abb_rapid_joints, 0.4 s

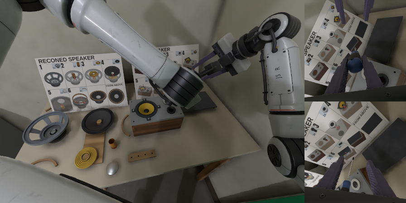R joints 63 3 -19 72 -136 96 55, 652 -34 250, 37 51 -78, -27 -74 -62, 57. L joints 124 10 -122 117 -123 73 77, 540 44 239, 80 7 -60, -35 -76 -55, 33. Torso joints 366. Base. Head 18 46. Camera 147 25 536, 66 22 -72, 31 -95 0
T_ROB_R: MoveAbsJ [63.2,3.1,-19.1,72.3,-136.0,96.1,54.9], vmax, fine, tool0;
T_ROB_R: g_MoveTo 56.5;
T_ROB_L: MoveAbsJ [124.2,10.2,-121.7,116.5,-122.7,73.2,77.2], vmax, fine, tool0;
T_ROB_L: g_MoveTo 33.0;
Set_torso [366.1];
Set_base [0.0,0.0,0.0];
Set_head [18.2,45.9];

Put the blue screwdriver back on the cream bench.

T_ROB_R: MoveAbsJ [62.6,2.9,-19.3,72.9,-136.3,95.9,55.3], vmax, fine, tool0;
T_ROB_L: MoveAbsJ [118.5,2.1,-127.9,111.0,-137.0,76.5,86.1], vmax, fine, tool0;
T_ROB_L: g_MoveTo 1.1;
Set_torso [365.2];
Set_base [0.0,-0.1,0.0];
Set_head [18.1,45.9];
